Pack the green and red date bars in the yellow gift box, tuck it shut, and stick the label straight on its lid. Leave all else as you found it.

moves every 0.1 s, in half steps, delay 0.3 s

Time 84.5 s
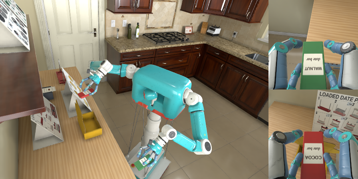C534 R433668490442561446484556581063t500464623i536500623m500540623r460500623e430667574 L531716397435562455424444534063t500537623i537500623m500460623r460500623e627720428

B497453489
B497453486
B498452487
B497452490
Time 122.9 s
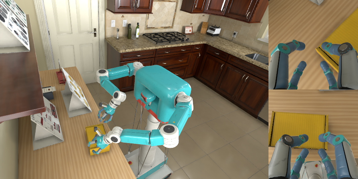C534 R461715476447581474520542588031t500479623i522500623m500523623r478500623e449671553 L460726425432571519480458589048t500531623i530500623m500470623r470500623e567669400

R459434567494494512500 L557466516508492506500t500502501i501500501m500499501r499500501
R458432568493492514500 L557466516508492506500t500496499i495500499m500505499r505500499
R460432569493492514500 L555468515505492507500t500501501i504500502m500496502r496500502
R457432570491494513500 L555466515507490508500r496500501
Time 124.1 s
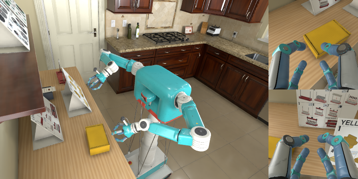C534 R437678513433558453494558581028t500479623i521500623m500521623r479500623e446654605 L491708433421559516473443578045t500529623i529500623m500471623r471500623e597664394

hold
hold
R500498500
hold
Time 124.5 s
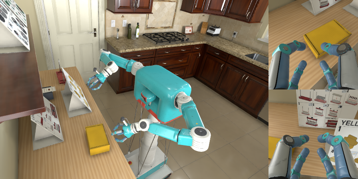C534 R437678513433558454494558581028t500479623i521500623m500521623r479500623e446654605 L491708433421559516473443578045t500529623i529500623m500471623r471500623e597664394

hold
R503498499
B500499502
B500499508
B500499516
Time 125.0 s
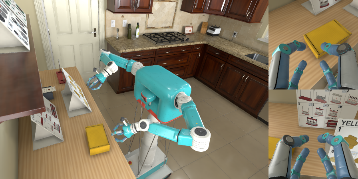C534 R436678513433558454494558581028t500479623i521500623m500521623r479500623e446654605 L491708433421559516473443578045t500529623i529500623m500471623r471500623e597664393

B500500524
L504496500 B500500530
B500501536
R499498497 L503498499 B500503542
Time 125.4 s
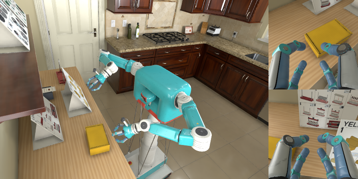C534 R437678509435558452492558581028t500479623i521500623m500521623r479500623e443654600 L493708431420559513471443577045t500529623i529500623m500471623r471500623e602664395

B500504547
B500505552
R502498501 B501507558
R502498501500498500500 L501498498 B501509563
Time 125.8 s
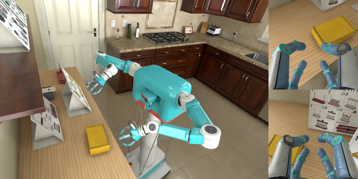C534 R440678495441558445482558580028t500479623i521500623m500521623r479500623e435654585 L505708424419559504462443573045t500529623i529500623m500471623r471500623e619663401

R501498499 B501510566
B501512569
R501498501 B501515572
L501498502 B501517575
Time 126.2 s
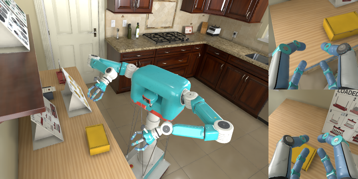C534 R448678474452559435468558575028t500479623i521500623m500521623r479500623e427654560 L525708415420559490450443565045t500529623i529500623m500471623r471500623e642663415

B502519578
B504522578
R502498499 L502498499 B504524576
B503526570
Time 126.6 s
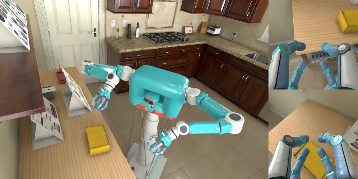C534 R463678449468558425451558566028t500479623i521500623m500521623r479500623e423654528 L552708410424559472436443552045t500529623i529500623m500471623r471500623e666663437

B502529569
B502532572
B502535571
B502537566
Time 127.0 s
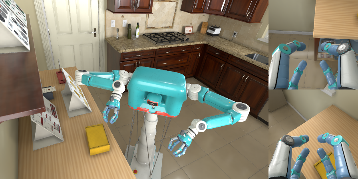C534 R486678425489559420436558551028t500479623i521500623m500521623r479500623e427654491 L582708410434559453425443534045t500529623i529500623m500471623r471500623e685663464

B502540558
B501543551
B500545549
B500548546
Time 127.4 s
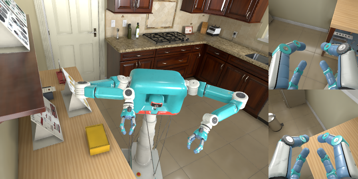C534 R515678407510559419425558533028t500479623i521500623m500521623r479500623e440654455 L611708417449559438419443513045t500529623i529500623m500471623r471500623e697663496

B500550540
B499552536
B499554531
L500498500 B498556525
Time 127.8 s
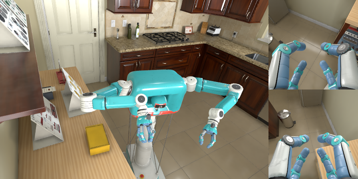C534 R540678397526558423420558517028t500479623i521500623m500521623r479500623e457654429 L632708427462559428418443496045t500529623i529500623m500471623r471500623e700663521

B498558519
R496496501 B497559516
B497561509
B496562508
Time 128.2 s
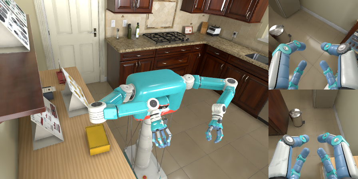C534 R559678393537559428418558505028t500479623i521500623m500521623r479500623e471654414 L646709435473559424419443485045t500529623i529500623m500471623r471500623e699663538

B496562512
R498496506 B496561517
B495561516
B491561510
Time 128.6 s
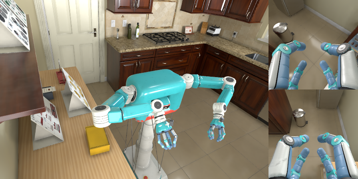C534 R561678392538559429418558504028t500479623i521500623m500521623r479500623e472654413 L648709437474559423420443483045t500529623i529500623m500471623r471500623e699663539

B484560512
B478559511
B471559508
B464558505
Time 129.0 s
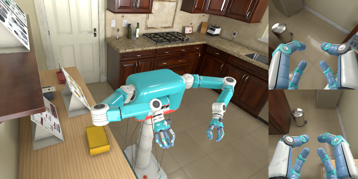C534 R559679395537559428418558505028t500479623i521500623m500521623r479500623e468654419 L645709438474559424419443484045t500529623i529500623m500471623r471500623e698663540

R497496503500502500500 Le500496500 B457556502
R496496505 L497496503 B451555499
L497494503 B446553497
B440551494
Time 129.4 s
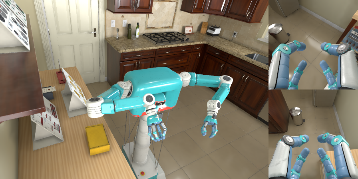C534 R547679408534559426419558509028t500479623i521500623m500521623r479500623e456654438 L636709447470559425419443488045t500529623i529500623m500471623r471500623e692663547

B435549491
R497496505 B432547490
B429544489
R500498500 B425542487
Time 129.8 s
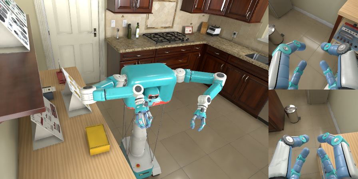C534 R528679432527559424420558516028t500479623i521500623m500521623r479500623e439655470 L619709463464559428418443494045t500529623i529500623m500471623r471500623e683663558

B424540487
B423537487
L498498500 B422535486
B423532487
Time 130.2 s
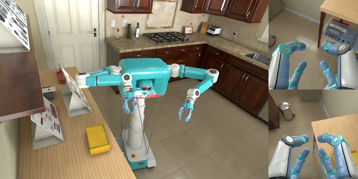C534 R506678463519559421422558524028t500479623i521500623m500521623r479500623e422655511 L601708486457559432418443503045t500529623i529500623m500471623r471500623e674663573

R500498500 B424530487
B428527489
B431525490
B435523491
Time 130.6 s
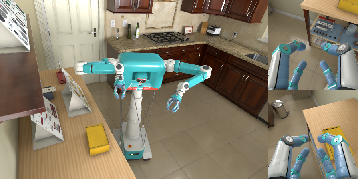C534 R487678499511559420425558532028t500479623i521500623m500521623r479500623e409655554 L583708511450559437419443511045t500529623i529500623m500471623r471500623e666663590

B439522492
B445519496
B451518499
B458516502
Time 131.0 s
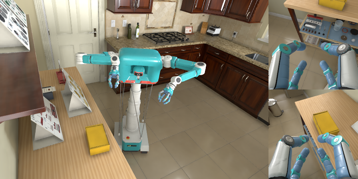C534 R474678531503559419428558539028t500479623i521500623m500521623r479500623e401655592 L571708534444559441420443519045t500529623i529500623m500471623r471500623e660663604

B464515504
B470514507
R498496502 B478513512
R498498500 B486513516
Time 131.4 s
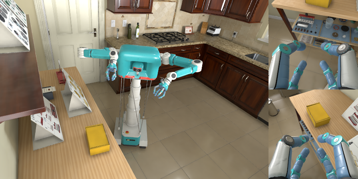C534 R467678553498559419431558543028t500479623i521500623m500521623r479500623e398655617 L563708550441559445421443524045t500529623i529500623m500471623r471500623e658663614

hold
hold
hold
hold
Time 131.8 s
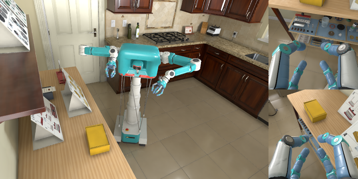C534 R466678561498558419431558543028t500479623i521500623m500521623r479500623e399655622 L563708557441559445421443524045t500529623i529500623m500471623r471500623e658663621

hold
hold
hold
hold
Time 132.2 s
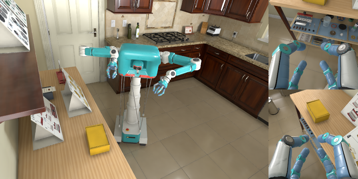C534 R468678560499559419430558542028t500479623i521500623m500521623r479500623e399655620 L565708558442559444421443523045t500529623i529500623m500471623r471500623e659663622

hold
B500500500
E489500
E464498
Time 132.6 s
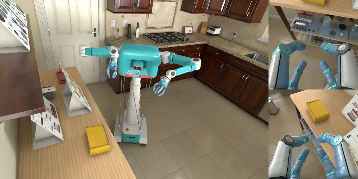C534 R468678559499559419430558542028t500479623i521500623m500521623r479500623e399655620 L565708558442559444421443523045t500529623i529500623m500471623r471500623e659663622

E431497
E399495
E378494
E369493
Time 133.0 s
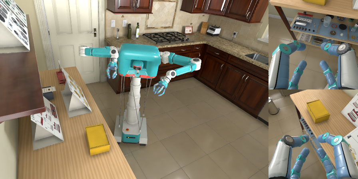C534 R468679559500559419430558542028t500479623i521500623m500521623r479500623e399655620 L565709557442559444421443523045t500529623i529500623m500471623r471500623e659663622

E377494
E399495
E432497
hold
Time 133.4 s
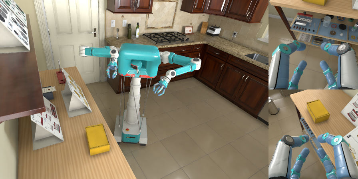C534 R468678559500559419430558542028t500479623i521500623m500521623r479500623e399655620 L565708558442559444421443523045t500529623i529500623m500471623r471500623e659663622

hold
hold
hold
hold
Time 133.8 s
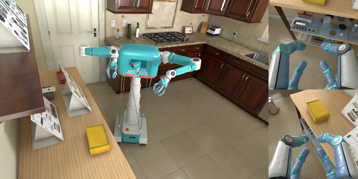C534 R468678559500559419430558542028t500479623i521500623m500521623r479500623e399655620 L565708558442559444421443523045t500529623i529500623m500471623r471500623e659663622

hold
hold
Re501518494
Re504540486
R502498501e508558479
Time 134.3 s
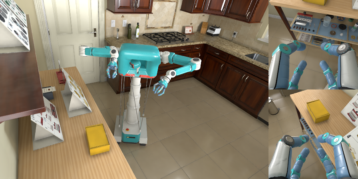C534 R468678559500559419430558542028t500479623i521500623m500521623r479500623e399655620 L565708558442559444421443523045t500529623i529500623m500471623r471500623e659663622

Re510562478
Re515568479 Le500502500
R501496503e520572477
Re525574477
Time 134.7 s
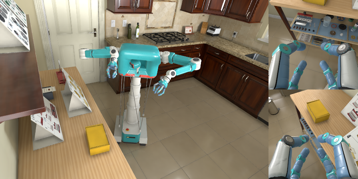C534 R469678559500559419430558542028t500479623i521500623m500521623r479500623e401666616 L565709558442559444421443523045t500529623i529500623m500471623r471500623e659663622

R502498501e531570479
R503498502e534564481
Re526546487
hold
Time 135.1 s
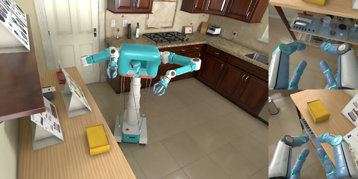C534 R468678559499559419430558542028t500479623i521500623m500521623r479500623e406681611 L565708558442559444421443523045t500529623i529500623m500471623r471500623e659663622

hold
R499496502
hold
R495496504
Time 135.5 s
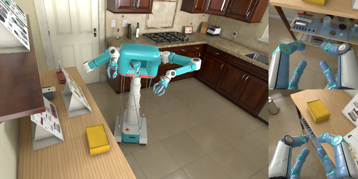C534 R469678559499559419430558542028t500479623i521500623m500521623r479500623e410687610 L565708558442559444421443523045t500529623i529500623m500471623r471500623e659663622

R462494517500502500500e452480535
R422494531500504500500e415454575
R403492541503506499500e407460596
R402490542503506499500
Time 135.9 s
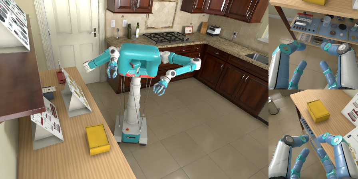C534 R467678560499559419430558542028t500479623i521500623m500521623r479500623e405685613 L565709558442559444421443523045t500529623i529500623m500471623r471500623e659663622

R404492539501506498500
R404492539501506498500
R403492541502506501500e458496612
R407490541502506501500e473524595
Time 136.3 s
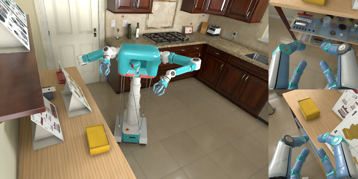C534 R446677568495559420432557546028t500479623i521500623m500521623r479500623e387679636 L565708558442559444421443523045t500529623i529500623m500471623r471500623e659663622

R406490538500506500500e487546578
R402492538500508500500e495562564
R401494540503508499500
R404492539503508499500
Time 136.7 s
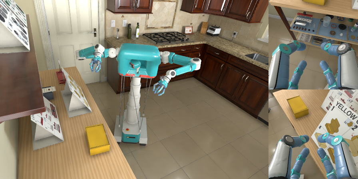C534 R425675577492560420434557549028t500479623i521500623m500521623r479500623e380683658 L565708558441559444421443523045t500529623i529500623m500471623r471500623e659663622

R404492539502508501500
R404492539500508500500
R404492539500508500500
R404492539502506501500
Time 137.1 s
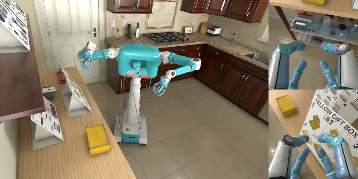C534 R403674585488560421437557553028t500479623i521500623m500521623r479500623e381695669 L565708558442559444421443523045t500529623i529500623m500471623r471500623e659663622

R405492540502506501500
R404494539502508501500
R404498539503508499500
R406500538501506498500
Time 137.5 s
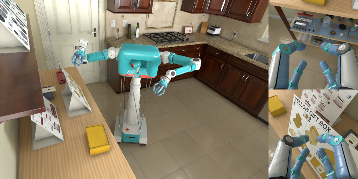C534 R382672594484561422439556556028t500479623i521500623m500521623r479500623e382700675 L565708558442559444421443523045t500529623i529500623m500471623r471500623e659663622

R406506538500506500500
R405512537502506501500e503504511
R405518537502506501500e502502508
R407526536503504499500e500498512
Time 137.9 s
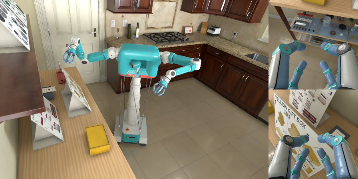C534 R360673602481561423443556559028t500479623i521500623m500521623r479500623e383701680 L565708558442559444421443523045t500529623i529500623m500471623r471500623e659663622

R410534536503504499500e500498512
R414538533502504501500e499498509
R425550521502504501500e501504505
R440564507503504499500e504512500
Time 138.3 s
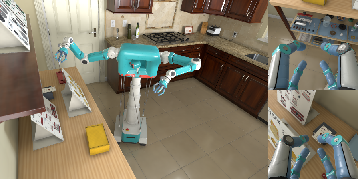C534 R339678610479563425445555562028t500479623i521500623m500521623r479500623e383701682 L565709558442559444421443523045t500529623i529500623m500471623r471500623e659663622

R463572492e509526496
R484574479e514538492
R500572472
R507570467
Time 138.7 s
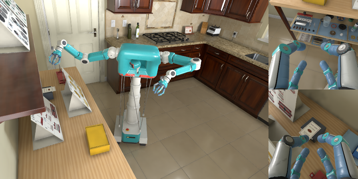C534 R324691614477564427447554565028t500479623i521500623m500521623r479500623e384703682 L565708558442559444421443523045t500529623i529500623m500471623r471500623e659663622

R510570467
R510566467
R508540479
R504512493
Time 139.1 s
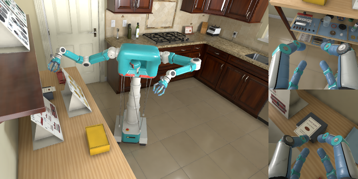C534 R324707607477564427447554565028t500479623i521500623m500521623r479500623e387712680 L565708558442559444421443523045t500529623i529500623m500471623r471500623e659663622

hold
hold
R499498502
hold
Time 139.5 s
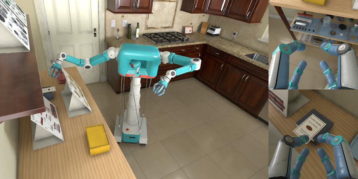C534 R325715603476564427447554565028t500479623i521500623m500521623r479500623e389715679 L565708558442559444421443523045t500529623i529500623m500471623r471500623e659663622

R503508499e506510494
R507532492e515522495
R510550487500502500500e519530495
R511554485
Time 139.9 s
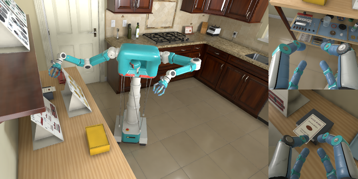C534 R325715603476564427447554565028t500479623i521500623m500521623r479500623e389715679 L565708558442559444421443523045t500529623i529500623m500471623r471500623e659663622

R511554485
R510554487
R508542491
R505522496
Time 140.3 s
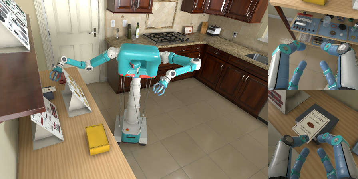C534 R327726600476564427448554566028t500479623i521500623m500521623r479500623e393721678 L565708558442559444421443523045t500529623i529500623m500471623r471500623e659663622

hold
hold
hold
R501514494500502500500
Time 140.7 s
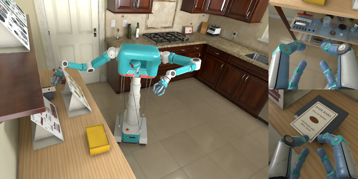C534 R328734599476564427448554566028t500479623i521500623m500521623r479500623e395724678 L565708558442559444421443523045t500529623i529500623m500471623r471500623e659663622

R504526486
R502518476e508510479
R501504470e503502471
R500498468
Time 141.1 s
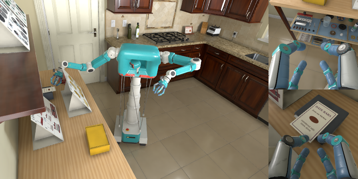C534 R328736598475565428448554566028t500479623i521500623m500521623r479500623e396725677 L565708558442559444421443523045t500529623i529500623m500471623r471500623e659663622

R502496469
R501496482
hold
hold
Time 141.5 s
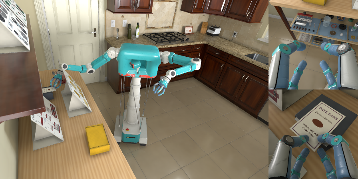C534 R328738591475565428448554566028t500479623i521500623m500521623r479500623e396725671 L565708558442559444421443523045t500529623i529500623m500471623r471500623e659663622

Rt500505500i496500500m500496500r505500500
Rt500506500i495500500m500495500r506500500
Rt500506500i495500500m500495500
Rt500506500i494500500m500495500r506500500
